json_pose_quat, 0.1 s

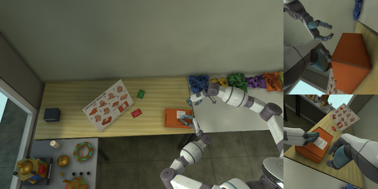R 789 -21 955, -1 1 -100, 37 93 0, 24, tips 22 36 153, 30 81 155, 6 80 155. L 712 114 907, 69 66 -30, -68 44 -58, 0, tips 22 -49 153, 30 -64 155, 5 -66 153. Base. Camera 233 669 2578, 44 -17 -88, -37 -93 -1
{"right": {"position": [0.789, -0.021, 0.955], "rotation": [0.006, -0.190, -0.982, -0.002], "gripper": 0.024, "thumb": [0.022, 0.036, 0.153], "index": [0.030, 0.081, 0.155], "middle": [0.006, 0.080, 0.155]}, "left": {"position": [0.712, 0.114, 0.907], "rotation": [0.589, -0.526, 0.612, 0.029], "gripper": 0.000, "thumb": [0.022, -0.049, 0.153], "index": [0.030, -0.064, 0.155], "middle": [0.005, -0.066, 0.153]}, "base": [0.000, 0.000, 0.000]}

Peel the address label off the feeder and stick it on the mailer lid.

{"right": {"position": [0.787, 0.010, 0.944], "rotation": [0.006, -0.168, -0.986, -0.002]}, "left": {"position": [0.713, 0.111, 0.907], "rotation": [0.589, -0.537, 0.603, 0.040], "gripper": 0.001, "thumb": [0.021, -0.065, 0.147], "index": [0.029, -0.051, 0.150], "middle": [0.006, -0.061, 0.150]}}
